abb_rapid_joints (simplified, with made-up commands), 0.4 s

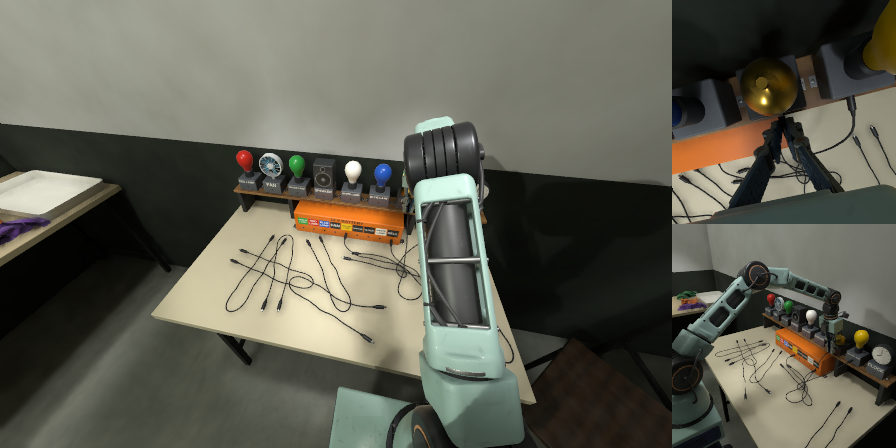R joints -15 49 -27 67 24 58 -12, 698 7 982, 17 0 -98, -1 -100 0, 11. Torso joints 371. Base. Camera 1 151 1512, 72 14 -68, 19 -98 0
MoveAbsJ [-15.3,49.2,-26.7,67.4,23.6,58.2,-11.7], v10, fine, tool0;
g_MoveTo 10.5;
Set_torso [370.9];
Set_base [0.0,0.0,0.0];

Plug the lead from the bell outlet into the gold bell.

MoveAbsJ [-14.3,50.9,-26.3,63.9,23.9,58.2,-11.3], v40, fine, tool0;
g_MoveTo 0.0;
Set_base [-0.3,0.0,0.0];
